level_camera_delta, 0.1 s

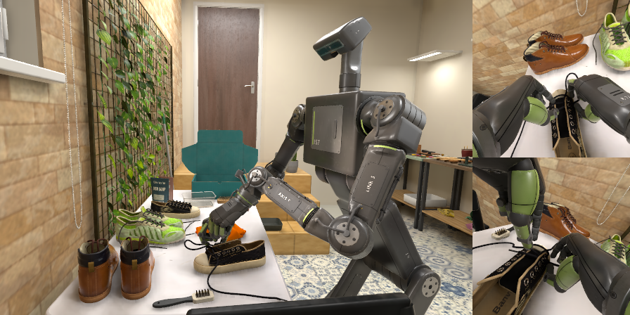R -75 423 902, -14 87 -48, -89 -32 -33, 5, tips 17 32 107, 18 62 108, 7 43 74, -10 40 66, -21 39 59. L -45 366 861, -10 97 22, 90 -1 44, 4, tips 14 -33 124, 16 -60 125, 6 -44 74, -10 -40 66, -21 -39 59. Base. Camera 467, 0 13 99, 100 -2 0

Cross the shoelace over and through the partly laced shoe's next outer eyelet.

R500500500500500500499t501500500i500500500m500500500r500500500l499500500 L501512501497494498501t500500500i500500500m500500500r500500500l500500499 B500500500
